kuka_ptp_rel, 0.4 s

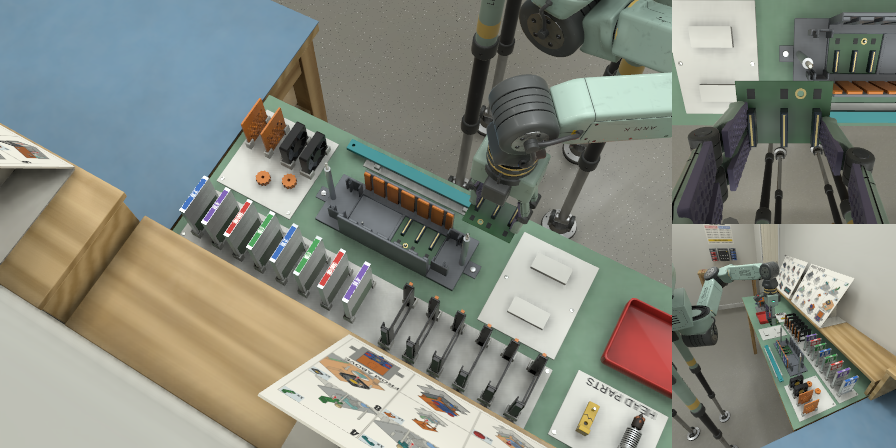R joints -69 112 63 122 57 99 128, 570 4 167, 0 0 -100, -15 -99 0, 57. Torso joints 595. Base. Camera 1029 35 1146, -33 -22 -92, -39 92 -9

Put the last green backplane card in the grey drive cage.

PTP_REL {A1 15.44, A2 0.67, A3 3.74, A4 -1.05, A5 1.79, A6 -2.60, A7 -12.89}
GRIP(47.8)
